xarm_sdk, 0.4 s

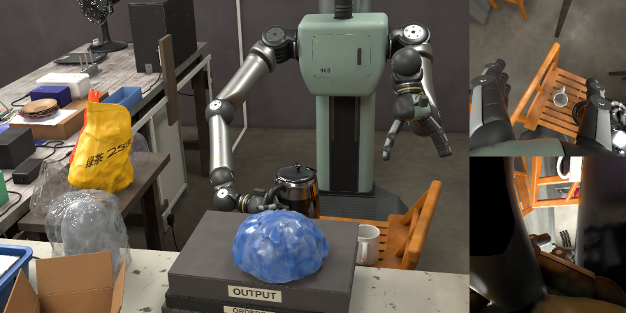R 703 -84 591, 28 96 0, -96 28 1, 0, tips 0 -4 139, 23 -39 38, 0 -18 68, -23 -39 39. L 735 228 809, 48 13 -87, 26 -97 0, 126, tips 0 76 145, 23 -74 147, 0 -74 147, -23 -74 147. Camera 2164 140 1433, -88 -24 -40, -23 97 -7
right.set_servo_cartesian([703.3, -83.9, 591.0, 83.3, 89.4, 157.3])
right.set_gripper_position(0)
right.move_thumb(0.0, -4.3, 139.3)
right.move_index(23.0, -39.4, 38.0)
right.move_middle(0.0, -17.5, 68.4)
right.move_ring(-23.0, -39.4, 39.3)
left.set_servo_cartesian([734.6, 227.8, 809.0, 179.9, -29.6, 15.2])
left.set_gripper_position(850)
left.move_thumb(0.0, 75.7, 144.9)
left.move_index(23.0, -74.1, 146.5)
left.move_middle(0.0, -74.1, 146.5)
left.move_ring(-23.0, -74.1, 146.5)

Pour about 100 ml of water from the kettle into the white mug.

right.set_servo_cartesian([712.2, -82.8, 640.7, 225.2, 86.8, -64.3])
right.move_thumb(0.0, 4.7, 135.8)
right.move_index(23.0, 8.6, 18.4)
right.move_middle(0.0, 11.5, 20.4)
right.move_ring(-23.0, 14.6, 19.4)
left.set_servo_cartesian([733.6, 227.6, 810.4, 179.9, -29.7, 15.2])
